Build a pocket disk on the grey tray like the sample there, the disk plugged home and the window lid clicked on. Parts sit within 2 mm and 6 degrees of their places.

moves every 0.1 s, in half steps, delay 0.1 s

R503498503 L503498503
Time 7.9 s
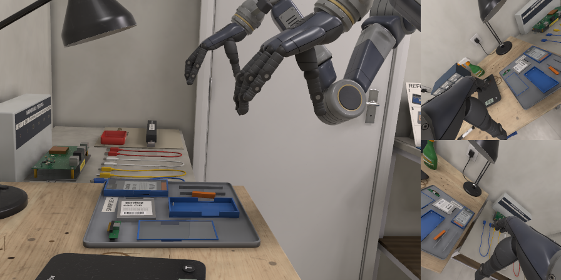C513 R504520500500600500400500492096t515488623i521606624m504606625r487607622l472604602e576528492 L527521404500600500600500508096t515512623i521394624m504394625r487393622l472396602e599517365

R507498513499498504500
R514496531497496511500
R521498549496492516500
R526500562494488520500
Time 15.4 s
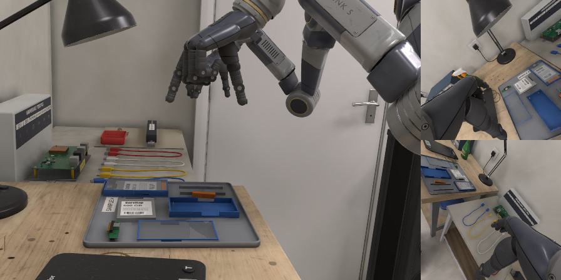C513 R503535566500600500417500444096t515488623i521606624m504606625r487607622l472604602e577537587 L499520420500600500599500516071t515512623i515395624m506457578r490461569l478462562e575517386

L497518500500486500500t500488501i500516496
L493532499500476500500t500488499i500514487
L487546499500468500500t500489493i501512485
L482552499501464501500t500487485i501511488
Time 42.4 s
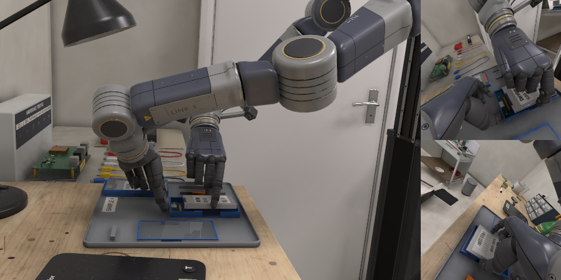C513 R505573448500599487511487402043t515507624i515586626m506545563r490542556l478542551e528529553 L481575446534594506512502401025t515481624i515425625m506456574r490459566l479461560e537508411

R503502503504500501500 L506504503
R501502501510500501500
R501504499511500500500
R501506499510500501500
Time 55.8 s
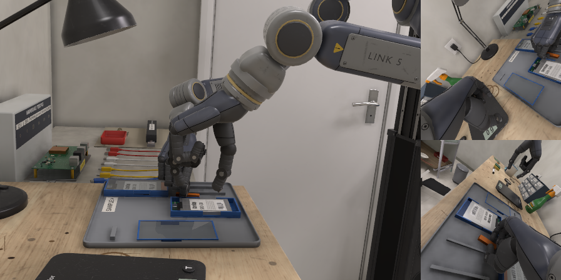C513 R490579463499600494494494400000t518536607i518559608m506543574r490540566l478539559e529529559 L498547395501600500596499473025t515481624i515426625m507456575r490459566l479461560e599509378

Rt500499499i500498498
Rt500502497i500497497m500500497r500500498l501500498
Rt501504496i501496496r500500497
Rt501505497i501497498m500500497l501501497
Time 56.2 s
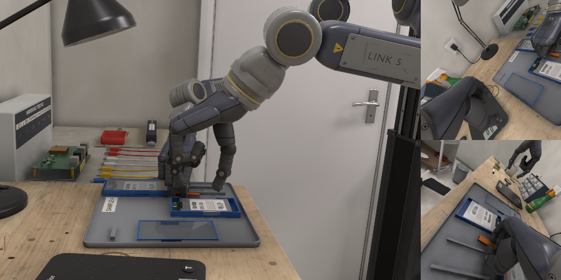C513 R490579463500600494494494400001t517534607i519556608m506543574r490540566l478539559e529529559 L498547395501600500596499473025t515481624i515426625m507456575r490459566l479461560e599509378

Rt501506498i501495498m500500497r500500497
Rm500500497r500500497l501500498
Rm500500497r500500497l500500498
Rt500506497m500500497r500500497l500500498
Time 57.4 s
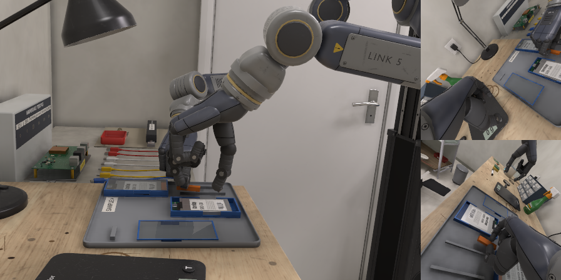C513 R491574463499600494494494400001t518535606i519556608m507544563r490541557l478541552e528528560 L498547395501600500596499473025t515481624i515426625m507456575r490459566l479461560e599509378

R520494494500528500500r500502499e514510506
R527492490500540500500
R531490486499546499500
R531492486499550499500
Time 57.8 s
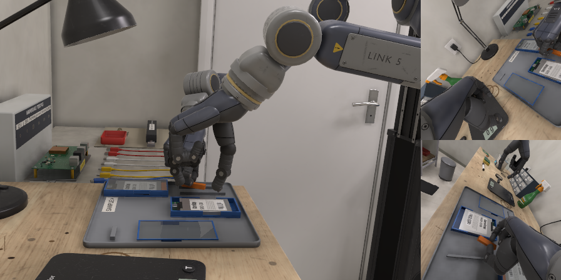C513 R493573462499600494478494403001t518535606i519556608m507545563r490542556l478542551e532531561 L498547395501600500596499473025t515481624i515426625m507456575r490459566l479461560e599509378

R532494487500552500500
R532494487500552500500
R531494486500552500500
R531498486500552500500
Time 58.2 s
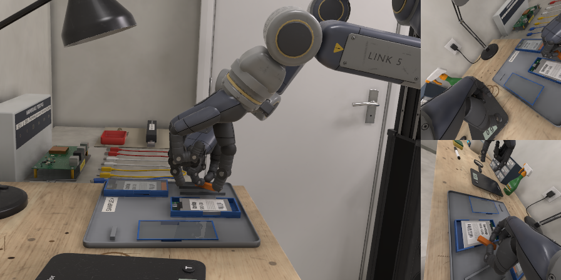C513 R501571458497600494440494420001t518535606i519556608m507545563r490543556l478542551e540538556 L498547395501600500596499473025t515481624i515426625m507456575r490459566l479461560e599509378

R530500487500552500500
R530502487500552500500e501502456
R531504486499552501500e494498452
R531504486499552501500e493494448
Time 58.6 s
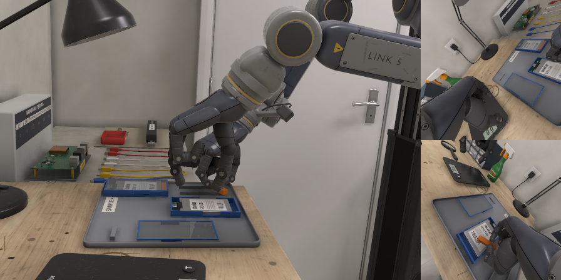C513 R507571455496600496414494450001t518535606i519556608m507545563r490543556l478542551e544540547 L498547395501600500596499473025t515481624i515426625m507456575r490459566l479461560e599509378

R528504489499546499500
R524504490499538499500
R517504494500528500500
R511502497500518500500
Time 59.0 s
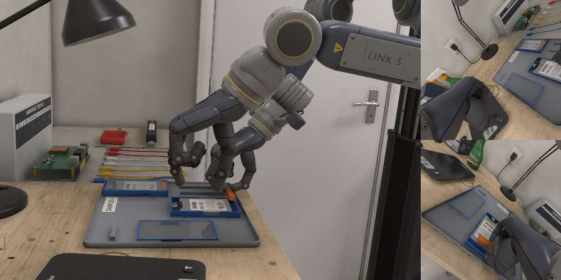C513 R513572452495600497402494482001t518535606i519556608m507545563r490543556l478542551e543539536 L498547395501600500596499473025t515481624i515426625m507456575r490459566l479461560e598509378

hold
R503500503
R503500503500500500500
hold
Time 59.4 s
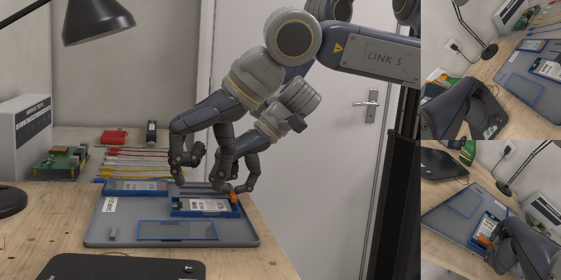C513 R514573451494600497401494490001t518535606i519556608m507545563r490543556l478542551e543538533 L498547395501600500596499473025t515481624i515426625m507456575r490459566l479461560e598509378

hold
hold
hold
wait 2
R503506503499502501500
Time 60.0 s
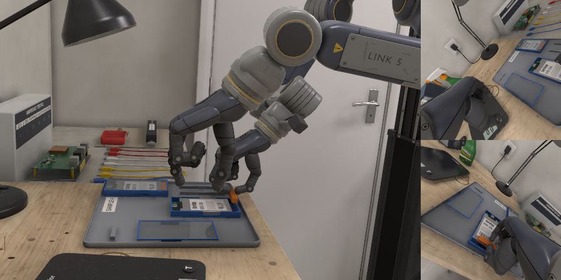C513 R515573451494600497401494490001t518535606i519556608m507545563r490543556l478542551e543538533 L498547395501600500596499473025t515481624i515426625m507456575r490459566l479461560e598509378

R503512503500504506500
R506512503499502513500
R504510501499500516500
R503508503499500510500
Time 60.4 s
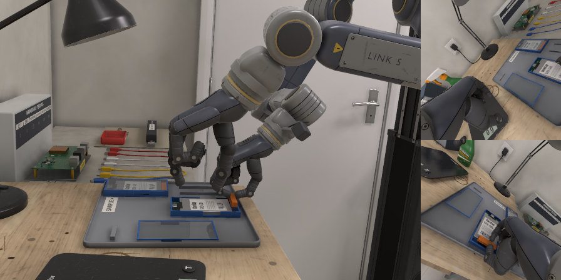C513 R515575451488599497401488492001t518535606i519556608m507545563r490543556l478542551e545539534 L498547395501600500596499473025t515481624i515426625m507456575r490459566l479461560e598509378

R503504503
R503502503
R506500503
R507500501
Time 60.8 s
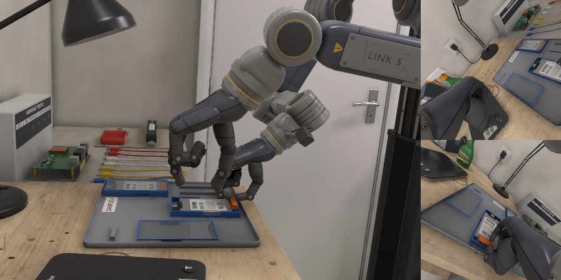C513 R515576451485599496401485492001t518535606i519556608m507545563r490543556l478542551e545540534 L498547395501600500596499473025t515481624i515426625m507456575r490459566l479461560e598509378

R507498501499500499500
R503500503500500489500
R500504503501500479500
R497506503503500477500
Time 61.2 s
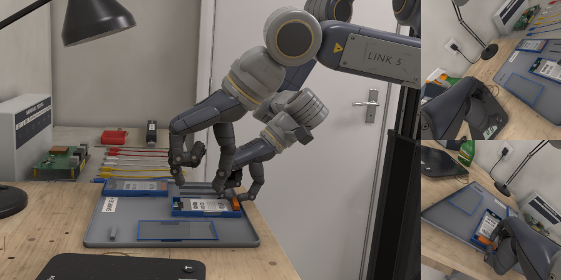C513 R516576451489599496401488492001t518535606i519556608m507545563r490543556l478542551e546540534 L498547395501600500596499473025t515481624i515426625m507456575r490459566l479461560e598509378

R499506501503500480500
hold
R501498501500500497500
hold
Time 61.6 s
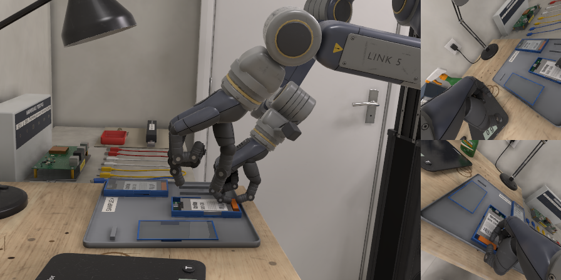C513 R516578451502600498400502492001t518535606i519556608m507545563r490543556l478542551e544539533 L498547395501600500596499473025t515481624i515426625m507456575r490459566l479461560e598509378

hold
Rt501504498i501496499
Rt500502499i500499499
Rt500499500i500501500
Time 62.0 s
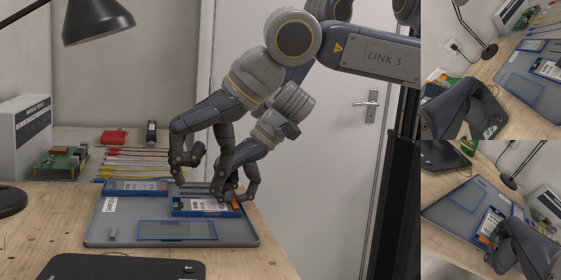C513 R516578451503600498400502492001t518535606i519556608m507545563r490543556l478542551e544539533 L498547395501600500596499473025t515481624i515426625m507456575r490459566l479461560e599509378

Rt500497500i500502499
Rt500496501i500504500
Rt500495501i499506500m500499503r500498502l500499502
Rt500498500i499505500m500499507r500497504l500499503
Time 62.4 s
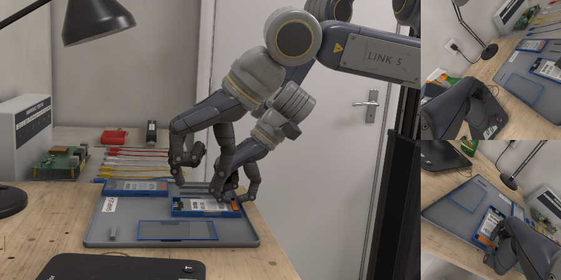C513 R516578451503600498400502492005t518532607i519559608m507545563r490543556l478542551e544539533 L498547395501600500596499473025t515481624i515426625m507456575r490459566l479461560e599509378

Rm500498507r500498507l501498506
Rm500500506l500499504
R500494503m500500505r500500503
R500490503r500500502l500500502
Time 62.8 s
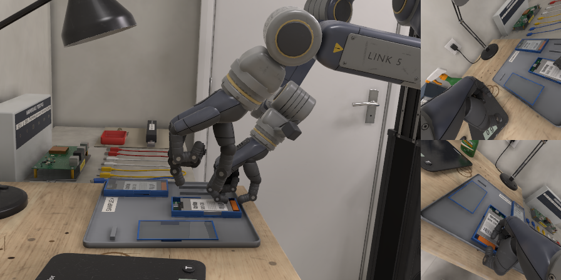C513 R516578451503600498400502492008t518530607i518563608m507543571r490541563l478540556e544539533 L498547395501600500596499473025t515481624i515426625m507456575r490459566l479461560e598509378

R501482501r500500502
R503478503r500500502
R503474503r500500502l500500501
R501474501l500500501
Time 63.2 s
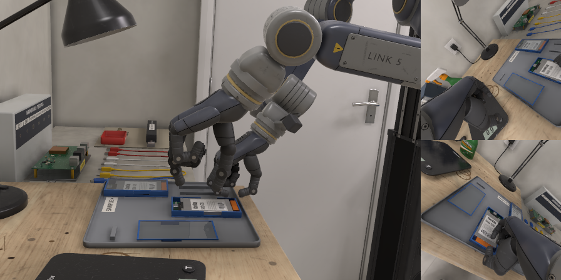C513 R516574451503600498400502492008t518530606i518563608m507543574r490541565l478540558e543538532 L498547395501600500596499473025t515481624i515426625m507456575r490459566l479461560e598509378

R501480501
R500488503m500500501
R501494504
R503496503l501499501
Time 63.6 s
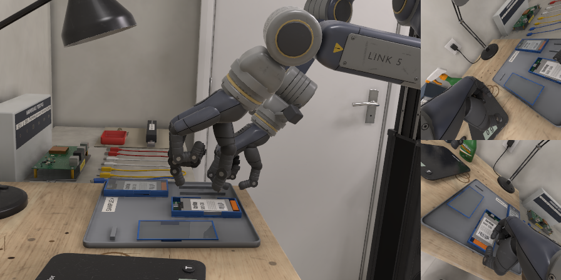C513 R516570451503600498400502492008t518530606i518563608m507543574r490541566l478540559e542537531 L498547395501600500596499473025t515481624i515426625m507456575r490459566l479461560e598509378

hold
R501498501
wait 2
R500490517500498500500e496500513 L499498507499490501500t500504500i500495500
R497480537500496500500e499506530 L497498511499480501500t500513500i500487500
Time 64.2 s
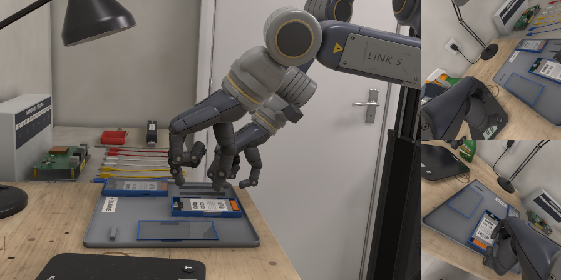C513 R516570452503600498400502492008t518530606i518563608m507543574r490540566l479539560e542537531 L498547395501600500597500474025t515481624i515426625m507456575r490459566l479461560e598509378

R496470561500492500500 L497502520500466500500t500521500i500479500
R495462582500490500500 L493504527500452500500
R492456596500488500500 L490506530500442500500i500491500
R491456600501488501500 L490510530499438501500t500503500
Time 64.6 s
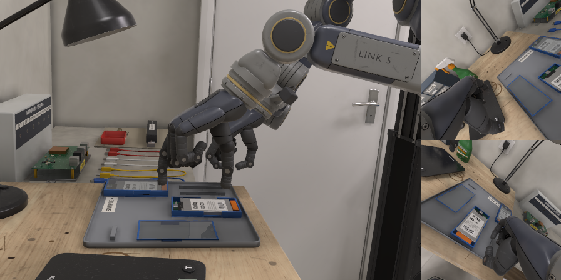C513 R514563466503600498401502485008t518530606i518563608m507543574r490540566l479539560e545541542 L496548399500600500600500503055t515501624i515405625m507456575r490459566l479461560e597512379

R491458600501486501500e558520558 L489512531499438501500
R491460603501486501500e568518548 L487514530500436500500
R491462603501488501500 L489518528500436500500
R491464603501488501500 L490520530499436501500e434526533
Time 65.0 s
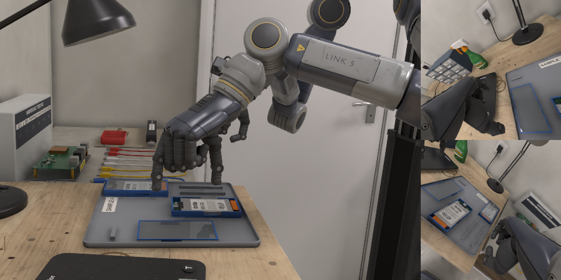C513 R511553488502600498403501475008t518530606i518563608m507543574r490540566l479539560e559546554 L494552406500600500587500549057t515502624i515404626m507456575r490459566l479461560e588519385

R491464603501486501500 L490522530499436501500e429520537
R491466603501486501500 L490526530499436501500e428518544
R491470603503486500500 L489528531500438500500e428516550
R491474603503486500500 L487530530500438500500e430512551
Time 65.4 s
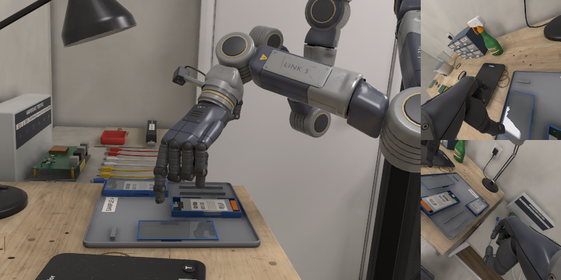C513 R509546507501600498406501467008t518530606i518563608m507543574r490540566l479539560e576548554 L491556411500600499559501580057t515502624i515404626m507456575r490459566l479461560e573524393

R491476603501486501500 L487534530499436499500e434510555
R491476603501486501500 L490534530497438500500e438506557
R491478603500486500500 L492532528499444501500
R492480602500486500500 L492528523500454500500
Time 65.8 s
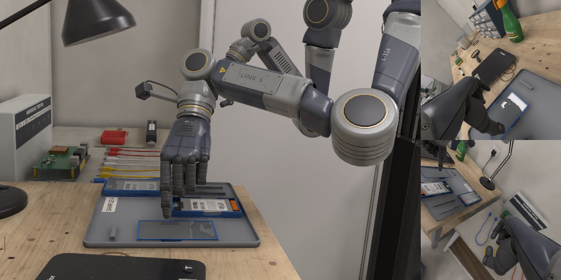C513 R506540533501600499410500456008t518530606i518563608m507543574r490540566l479539560e576548555 L488565418500600498511502599057t515502624i515404626m507456575r490459566l479461560e559526405

R492482602501488501500 L496520516500468500500
R492482599501488501500 L500512508500480500500
R493486589500488500500 L500506503500490500500
R496490575500490500500
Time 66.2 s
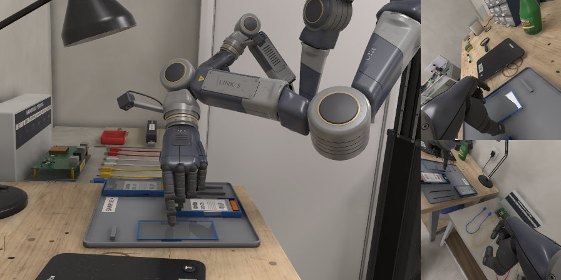C513 R503536555500600499415500448008t518530606i518563608m507543574r490540566l479539560e571546565 L487569421501600498488502599057t515502624i515404626m507456575r490459566l479461560e552527413

R496494552500492500500
R497496531
R501498513 L503500500501500501500
R503500503503500500500
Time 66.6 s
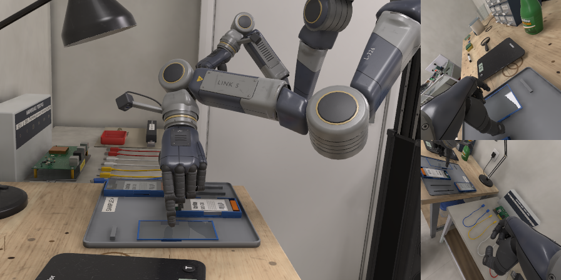C513 R502535565500600499417499444008t518530606i518563608m507543574r490540566l479539560e568544572 L487569421501600498488502599057t515502624i515404626m507456575r490459566l479461560e552527413

hold
R501500499500500500500 L501498499
hold
hold
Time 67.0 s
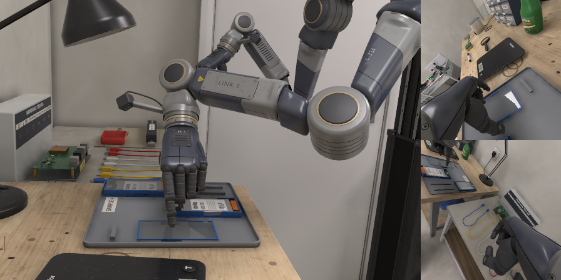C513 R502536565500600500417500444008t518530606i518563608m507543574r490540566l479539560e568544572 L487569421501600499488501599057t515502624i515404626m507456575r490459566l479461560e552527413

hold
hold
L503500497
R503498497
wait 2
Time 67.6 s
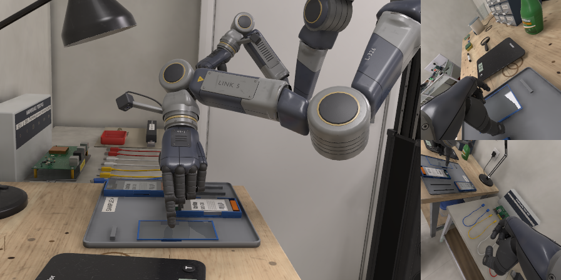C513 R502536565500600500417500444008t518530606i518563608m507543574r490540566l479539560e568544572 L487569421501600499488501599057t515502624i515404626m507456575r490459566l479461560e552527413

hold
L501506499
L501514499
L501518499
L503518500
